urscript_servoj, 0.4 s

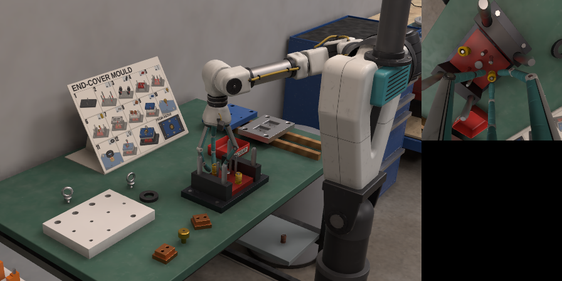R joints 67 49 -85 111 71 -84 48, 526 -204 914, 0 0 -100, 96 26 0, 33, tips 0 -23 200, 20 12 200, -19 11 200. Torso joints 474. Base. Camera -415 1076 1735, 55 -73 -42, -79 -61 3
servoj([1.1699, 0.8490, -1.4900, 1.9404, 1.2394, -1.4632, 0.8334])
rq_move(207)
set_thumb([0.000, -0.023, 0.200])
set_index([0.020, 0.012, 0.200])
set_middle([-0.019, 0.011, 0.200])
set_torso([0.474])
set_base([0.000, 0.000, 0.0000])

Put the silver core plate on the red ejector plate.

servoj([1.2002, 0.8607, -1.4666, 1.9716, 1.2751, -1.5031, 0.8430])
rq_move(205)
set_thumb([0.000, -0.023, 0.199])
set_middle([-0.020, 0.012, 0.200])
set_base([0.000, 0.000, 0.0002])
